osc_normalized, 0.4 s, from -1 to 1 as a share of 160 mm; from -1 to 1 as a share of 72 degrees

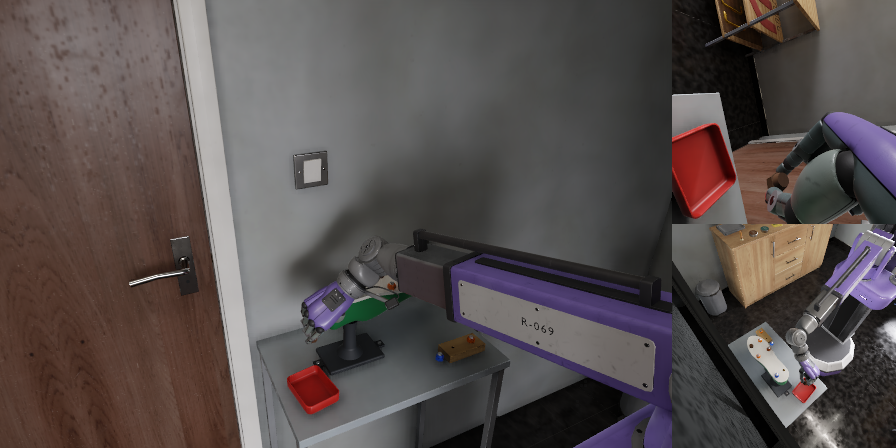R 658 214 153, 47 19 -86, -40 92 -2, 0, tips 15 35 121, 16 63 122, 7 33 71, -8 28 64, -17 31 56. Base. Camera -53 488 755, 83 -39 -41, -43 -90 -2

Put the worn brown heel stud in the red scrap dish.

[0.086, 0.110, -0.341, 0.037, -0.074, -0.032, 1.00, 0.006, -0.003, 0.000, 0.005, -0.007, 0.000, 0.000, 0.000, 0.000, 0.001, 0.006, 0.000, 0.000, 0.000, 0.000, 0.000, 0.000, 0.000]
